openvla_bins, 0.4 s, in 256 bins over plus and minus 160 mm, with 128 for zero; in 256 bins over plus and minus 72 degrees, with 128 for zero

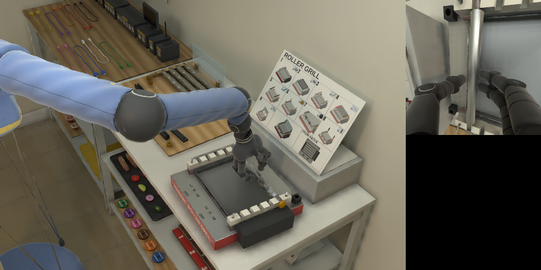R 184 127 1683, 26 65 71, -85 51 -16, 24, tips 0 -27 176, 15 20 178, -15 19 178. Base. Camera 2160, 0 -78 -63

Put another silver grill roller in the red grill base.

112 75 129 128 128 126 44 128 130 128 128 132 128 128 131 128 128 128 128
